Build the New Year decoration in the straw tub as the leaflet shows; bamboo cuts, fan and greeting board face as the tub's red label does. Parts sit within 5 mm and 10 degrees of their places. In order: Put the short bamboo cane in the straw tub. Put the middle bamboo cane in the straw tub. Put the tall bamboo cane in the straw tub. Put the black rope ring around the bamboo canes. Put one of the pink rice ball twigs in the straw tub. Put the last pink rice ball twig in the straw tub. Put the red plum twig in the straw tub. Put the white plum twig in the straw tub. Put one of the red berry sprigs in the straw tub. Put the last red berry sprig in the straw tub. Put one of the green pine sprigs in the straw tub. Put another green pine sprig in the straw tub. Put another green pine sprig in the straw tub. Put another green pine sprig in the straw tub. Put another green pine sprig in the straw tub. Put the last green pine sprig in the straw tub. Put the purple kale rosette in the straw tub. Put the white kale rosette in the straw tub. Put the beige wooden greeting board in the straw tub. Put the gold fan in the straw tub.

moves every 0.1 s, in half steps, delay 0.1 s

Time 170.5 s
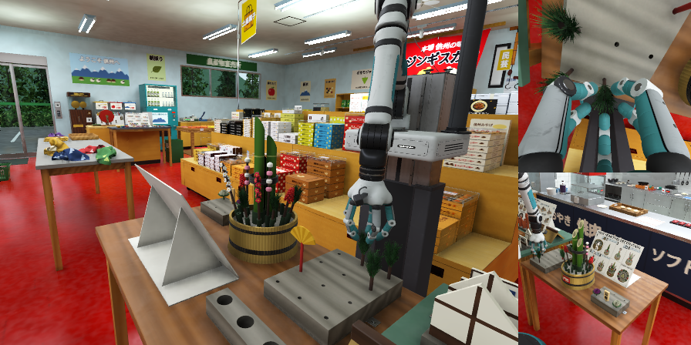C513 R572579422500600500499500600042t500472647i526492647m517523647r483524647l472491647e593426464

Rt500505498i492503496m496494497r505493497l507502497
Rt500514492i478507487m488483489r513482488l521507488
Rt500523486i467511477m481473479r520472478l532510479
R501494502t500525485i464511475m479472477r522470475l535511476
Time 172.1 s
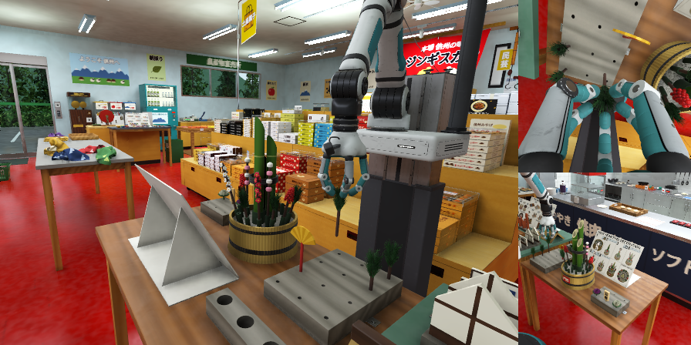C513 R551548423501600503498497600035t500475646i523493646m516520646r485522646l475492646e594415480

R402464507
R400468506502498499500
R399470504
R398474502501498502500
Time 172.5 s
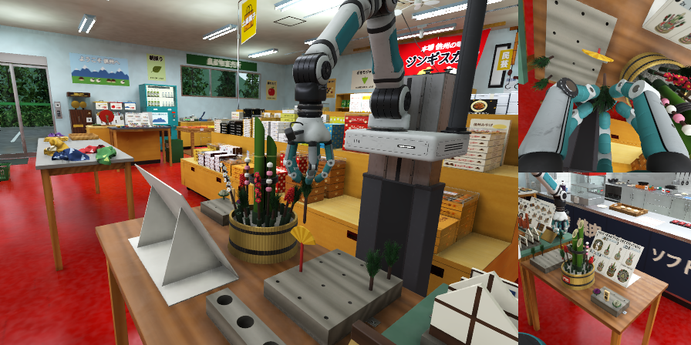C513 R529540424502600505497495600035t500475646i523493646m515520645r484522646l475492646e585419480

R398478502499496503500
R399482504498496501500
R399486515
R400490525500498500500i466510477m478475479l534512477
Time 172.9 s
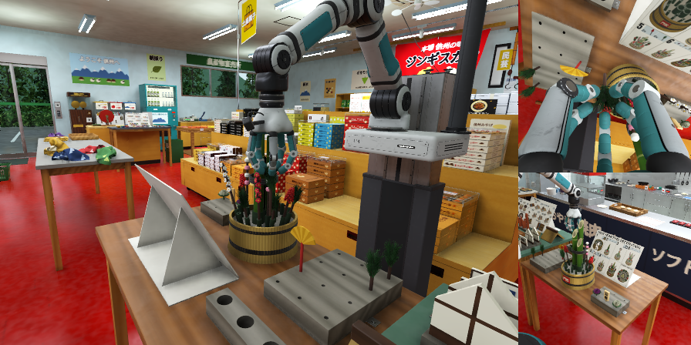C513 R506535423502600505494495600035t500475646i523493646m515520645r484522646l475492646e574426479

R404494541500498500500
R411500555501498497500
R422502570502498495500
R435506580503498492500
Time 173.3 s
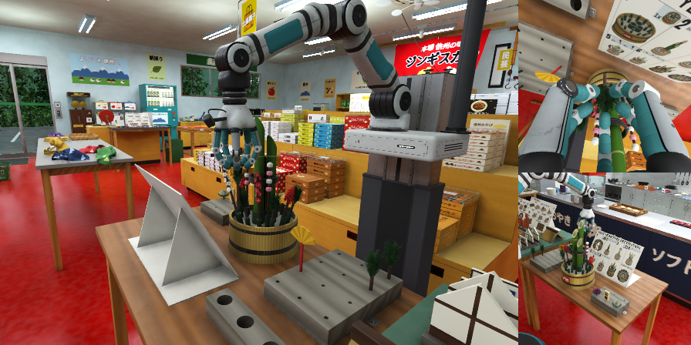C513 R485535431504600506493494600035t500475646i523493646m515520645r484522646l475492646e562435480

R460510586505498487500
R485516584507498481500r520469475l534513476
R506528563507498481500
R519538542504500485500
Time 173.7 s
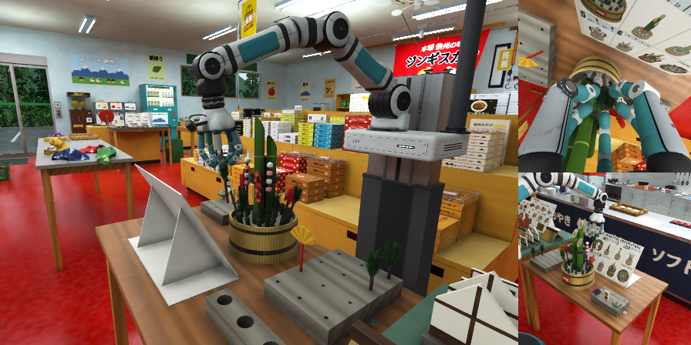C513 R475537449514599509490492599035t500475646i523493646m515520645r484522646l475492646e554442485

R520540524502500490500
R512534512
R506518504
hold
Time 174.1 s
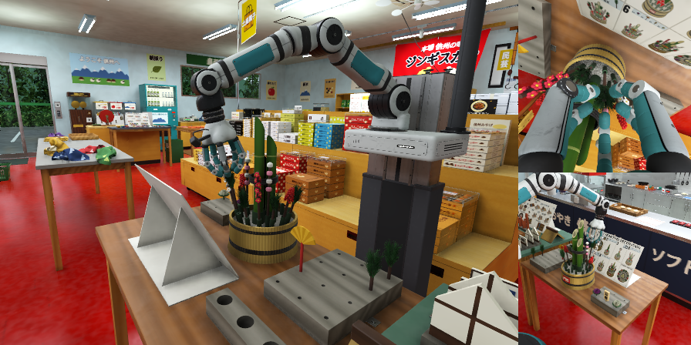C513 R478546455522597511490491599035t500475646i523493646m515520645r484522646l475492646e551445486

R503498501
hold
Ri467510477m477476478
R502502504
R504506505
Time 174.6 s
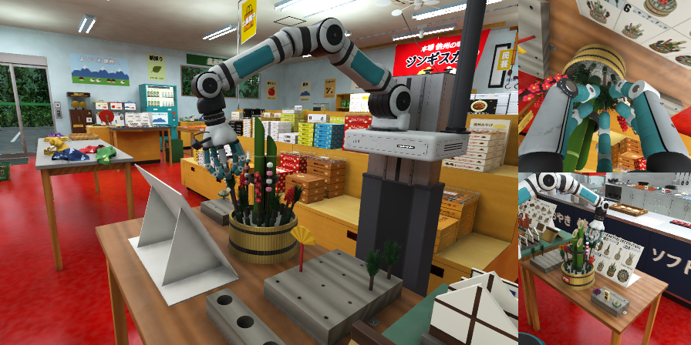C513 R479546455522597512490491599035t500475646i523493646m515520645r484522646l475492646e551445486

R504508505
R503508503
R503510503
R503510503
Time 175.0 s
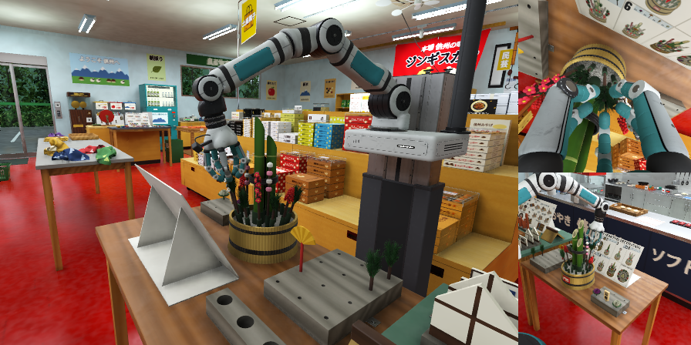C513 R479549456522597512490491599035t500475646i523493646m515521645r484522646l475492646e551446486

R503508503
R505508502
R505508502
R503508503
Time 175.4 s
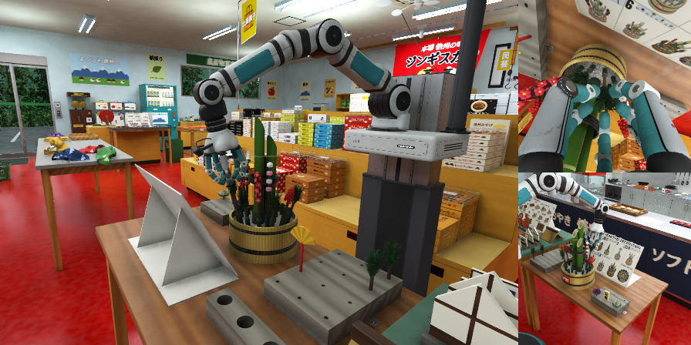C513 R480551456522597512490491599035t500475646i523493646m515521645r484522646l475492646e551446486

R503508503
R503508503
R503508503
R503508503
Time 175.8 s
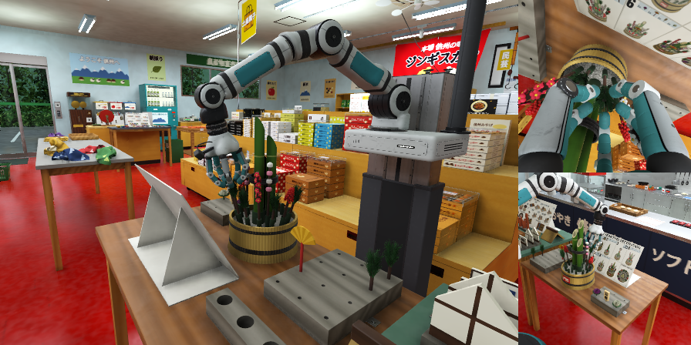C513 R480553456522597512489491599035t500475646i523493646m515521645r484522646l475492646e550447486

R503508503
R503508503i467510478m478475479l534514475
R505508502
R505510502
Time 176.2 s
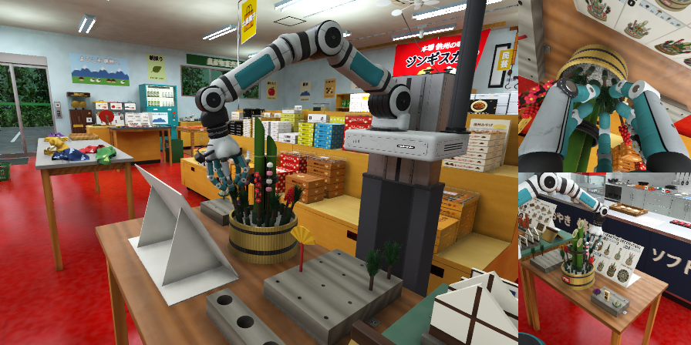C513 R481556457522597512490490599035t500475646i523493646m515520645r484522646l475492646e550447486

R503510503
R503508503t500518490i474508485m483481485r516475482l527511483
R503504503t500506497i491503496m493493496r506491495l510504495
Rt500499500i500500501m500500501r500500501l500500501
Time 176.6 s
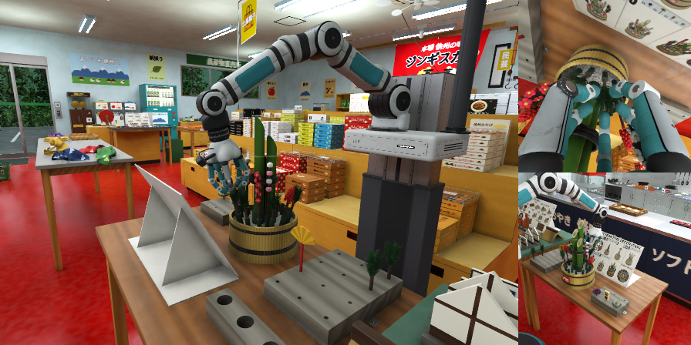C513 R481558457522597512489490599035t500475646i523493646m515521646r484522647l475492646e550448486

R501500502i501500500m500501500r500501500l499500500
hold
Rt500500499i500500499m500500499r500500499l500500499
Rt500497499i502499499m501502499r499501499l498499499
Rt500496499i503499499m502502499r498502499l497499499
Rt500497500i503499499m502503499
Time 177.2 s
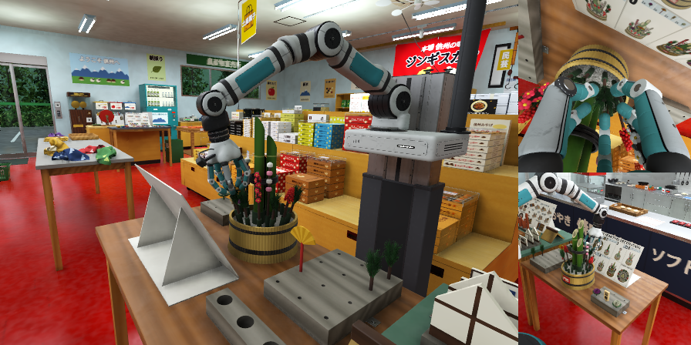C513 R481558457522597512490490599041t500472645i525492646m516523646r483524647l472491646e550448486

Ri503499500m501501500l499500500
Rt500499501i503499501m501501501
Rl500500501
Rt500499501m501501501
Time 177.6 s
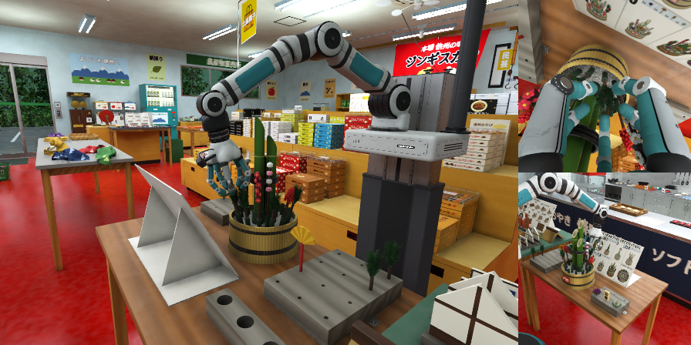C513 R481558457522597512490491599046t500469646i529491646m518525645r481526646l470490646e550448486

R500488500
R497472497
R492456497
R490450498
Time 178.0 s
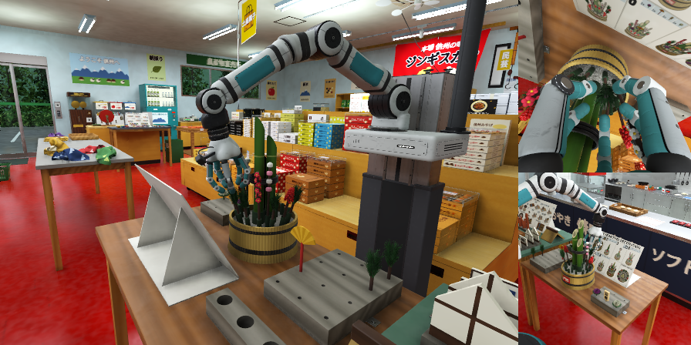C513 R481556456522597512490491599048t500468646i530491647m519526646r481526646l470490647e550447486

R489444496
R490438493
R498438486499500503500
R512446473498498505500
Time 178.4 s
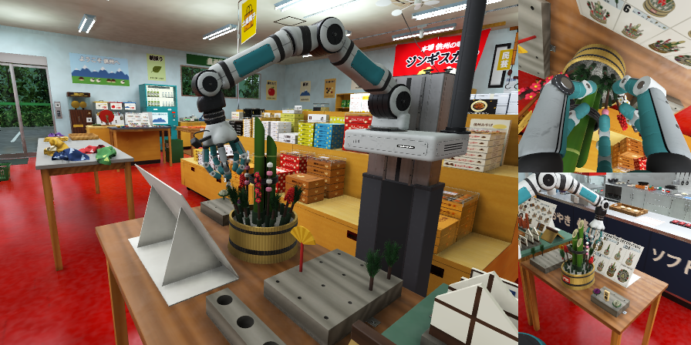C513 R478544455522597511490491599048t500468646i530491647m519526646r481526646l470490647e551445486

R534458458497496508500
R556468444497494508500
R571476438497494508500
R576484435499494507500
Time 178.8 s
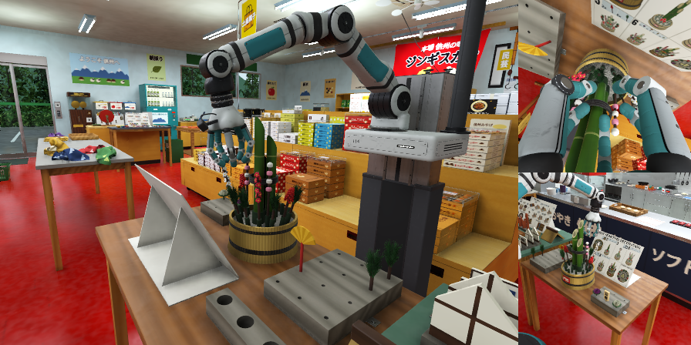C513 R485534446516598510487492599048t500468646i530491647m519526646r481526646l470490647e559436484

R579490436498494505500t500497500i503499500m502503500r499502500l497499500
R582498439497494503500
R585504444497494503500
R584512447497494503500
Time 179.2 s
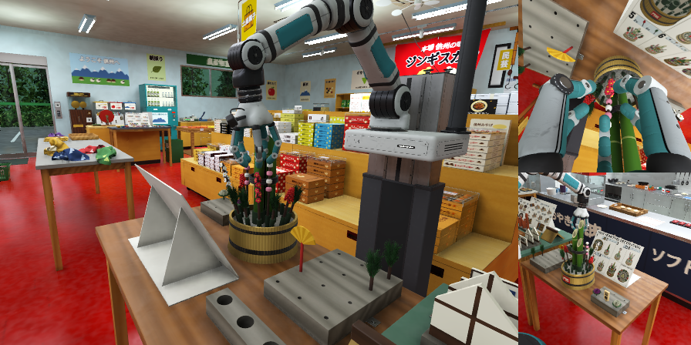C513 R502532431511599509483492598051t500466647i532490647m520527646r480527646l468490647e570428480

R583520450497494503500
R583526452496494502500
R584528453496496502500
R585528455495496502500
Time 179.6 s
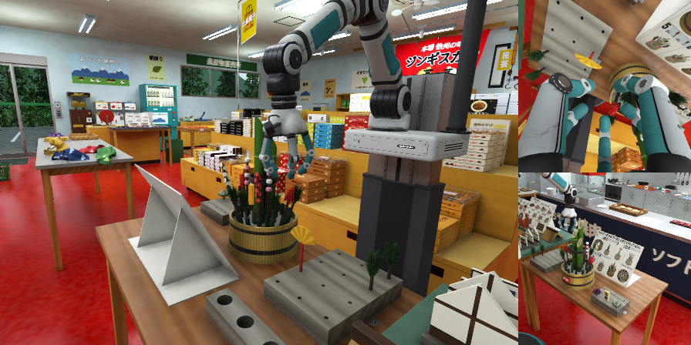C513 R520537419508599508478493597053t500465647i533490647m521528646r480528646l467489647e579424477

R583530456495494504500
R584530458495494504500
R584534458495494502500
R584534458495494502500
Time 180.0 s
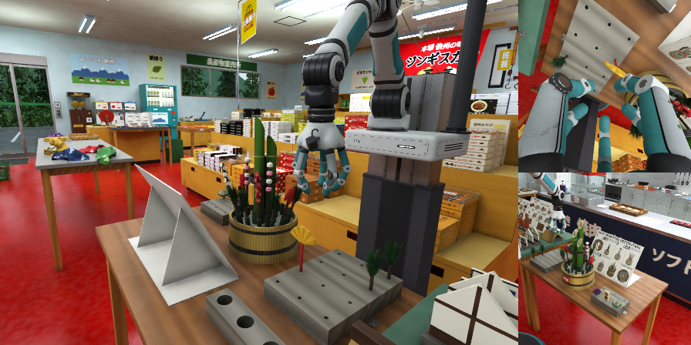C513 R539544409504600506475495597053t500465647i533490647m521529646r480528646l467489647e587423472

R583538460495494502500
R581542461495494502500
R572546465495496502500
R558550474495496502500
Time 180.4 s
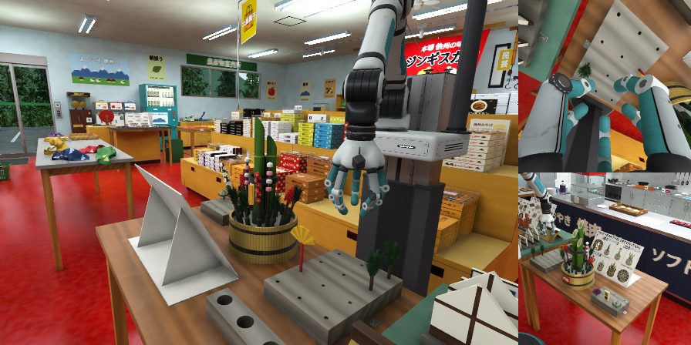C513 R557553399502600503470498595053t500465647i533490647m521529646r480528646l467489647e593424466

R541548484
R523540492
R508528499498500501500
R501512502
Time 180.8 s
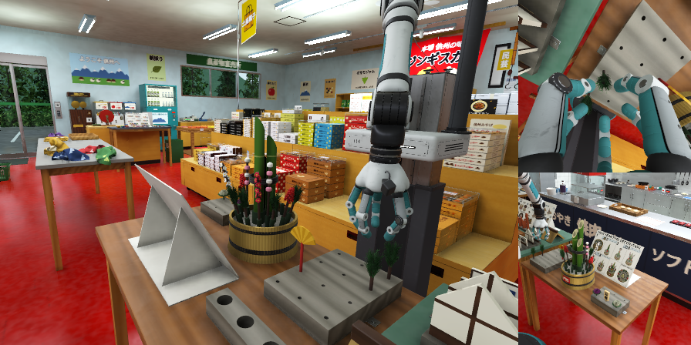C513 R567564394500600501469499595053t500465647i533490647m521529646r480528646l467489647e595428460

hold
hold
hold
hold
R502516504
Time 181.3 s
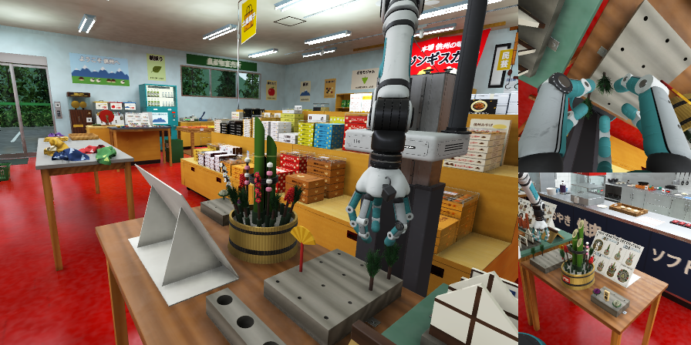C513 R567566394500600500469500595053t500465647i533490647m521529646r480528646l467489647e595429459

R502536505
R502546505
R502546504t500502500i498500500m499499500r500499500l502500500
R501536502t500505500i495501500m497496500r502497500l505502500
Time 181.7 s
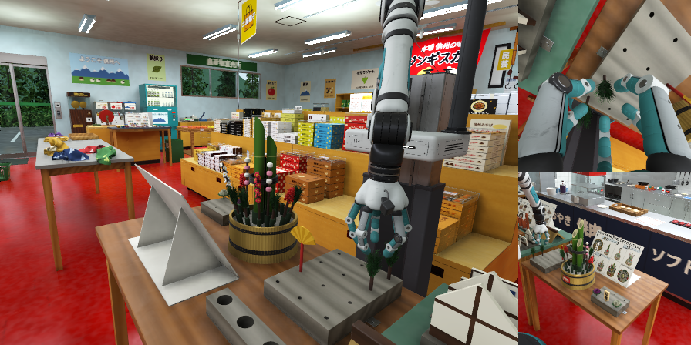C513 R567574395500600500469500595053t500465647i533490647m521529646r480528646l467489647e594432456

R501524502
R502512504t500505500i495502500m497496500r502497500l505502500
Rt500505500i495502500m497496500r502497500l505502500
Rt500505500i495502500m497496500r502497500l505501500
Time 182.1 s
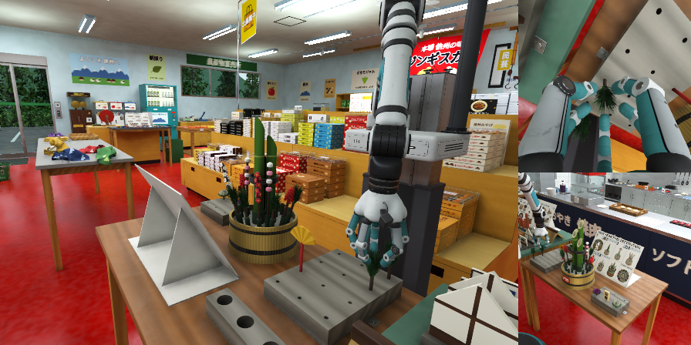C513 R567579395500600500469500595044t500471647i528491647m518525646r482525646l472491647e593436453

Rt500505500i495502500m497496500r502497500l506501500
R499498503t500505500i495502499m497496500r503497500l506501499
Rt500499500i499500500m501500500r503497501l501500500
Rt500509495i486504493m492488493r508490494l514505493
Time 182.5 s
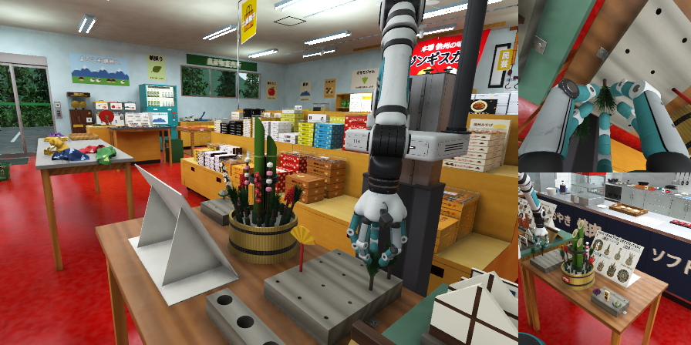C513 R567579395500600500469500595038t500475647i525492647m516522647r484523647l475492648e593436453

R501496502t500519489i473508484m484477484r515479485l527509484
R501476502t500527484i464512474m478470475r520472476l536512474
R501454502t500525485m479471477r519473478l535511475
R502442504m479472477
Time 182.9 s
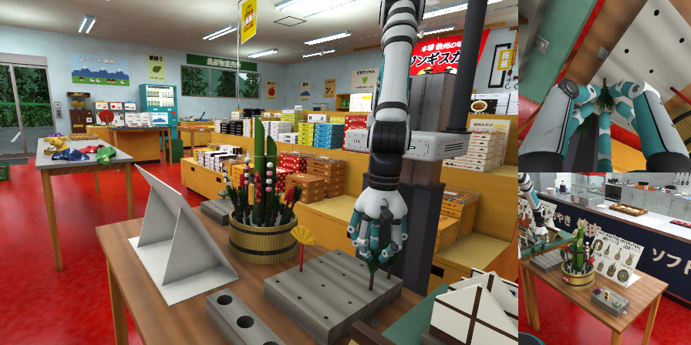C513 R567575395500600500469500595034t500476646i523492646m515520646r485521645l477493646e593435454

R500438504i466511476l534510476
R490430507
R476424511499498498500
R456424520498498496500
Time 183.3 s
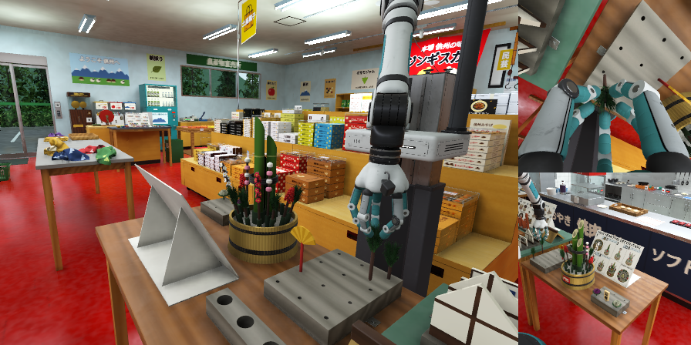C513 R566561395500600500468500595034t500477646i523493646m515521646r485521645l477493646e595427461

R436428529498498496500
R423432533497496497500
R422436535496496495500
R420442536496496495500
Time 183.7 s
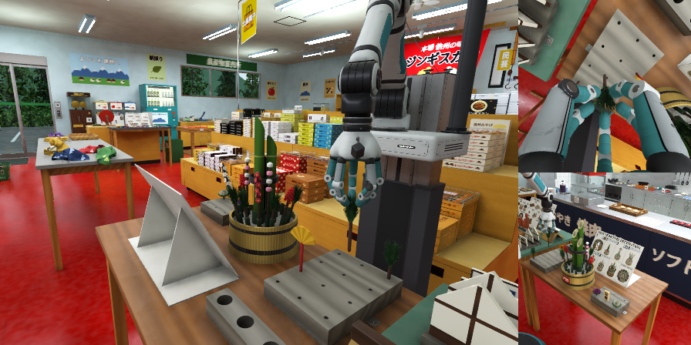C513 R551546401503600497466503594034t500477646i523493646m515521646r485521645l477493646e593421470

R416446538497496497500
R416448542497496497500
R414452543495496498500
R413456546495496498500
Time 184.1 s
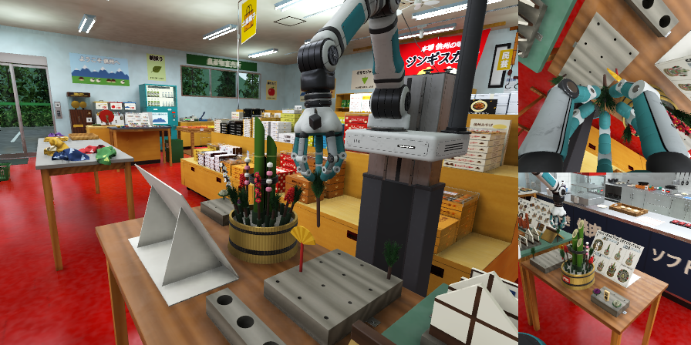C513 R533534409506600494463508593034t500477646i523493646m515521646r485521645l477493646e587419478

R414460547495494498500
R414464547496494500500
R413466550496496500500
R415466554496496500500
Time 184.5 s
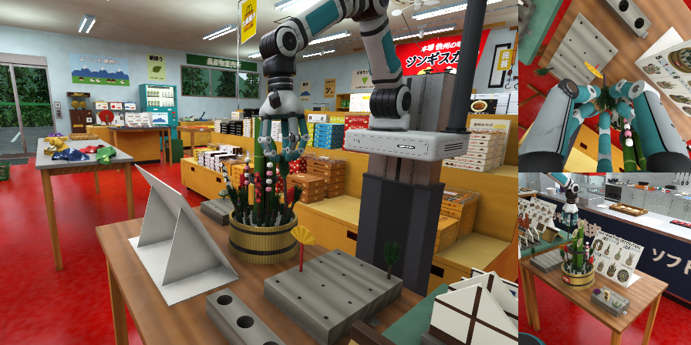C513 R513526419507599490460512591034t500477646i523493646m515521646r485521645l477493646e581419483

R417466559495496498500
R419470565495496498500
R423472568497494499500
R428474574497494499500
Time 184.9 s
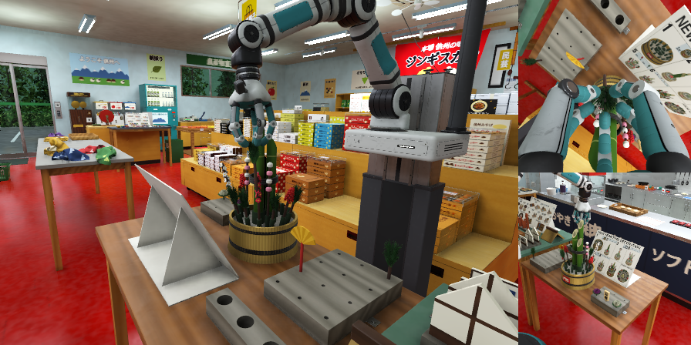C513 R495519431509599487457516589034t500477646i523493646m515521646r485521645l477493646e573422488

R436478581498494496500
R446482590499494494500
R458492596499494494500
R472506598501494493500
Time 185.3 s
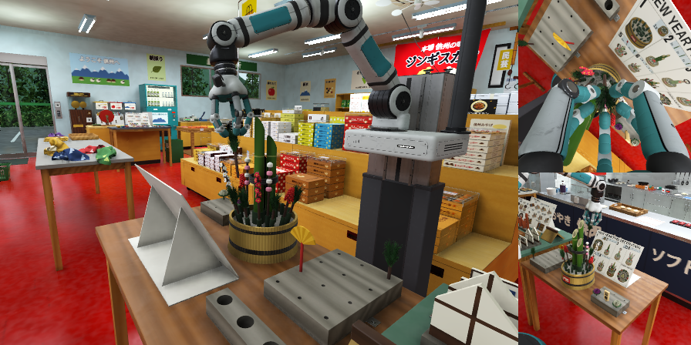C513 R481515449514598486453519586034t500477646i523493646m515521646r485521645l477493646e565426494

R486522601503492492500
R494538595503492492500
R498554589504494494500
R494570575503494497500
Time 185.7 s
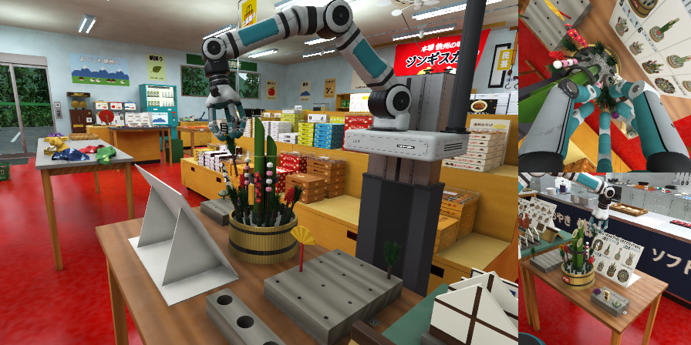C513 R478522471520597488450521584034t500477646i523493646m515521646r485521645l477493646e560428501

R490578561501494497500
R494578540502496499500i466512475m479472478r518472478l535509476
R499572522
R506556508
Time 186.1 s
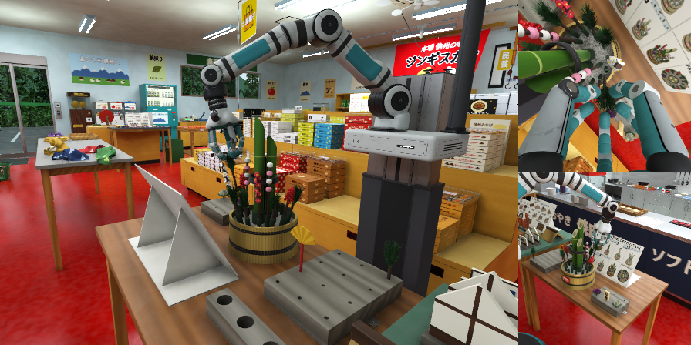C513 R476539482522597490447521582034t500477646i523493646m515521646r485521645l477492646e554434505

R509540500
R506518499
hold
hold
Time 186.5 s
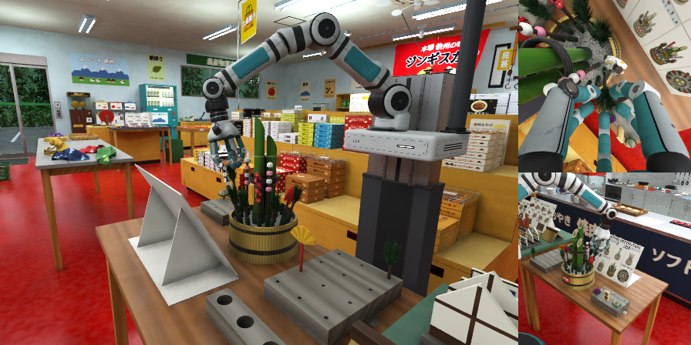C513 R477546483522597490447520583034t500476646i523493646m515521646r484520645l477492646e552437505

hold
R502498499
R504498498
R505500496
R503502497i466510476m480472478r520473478l534511476
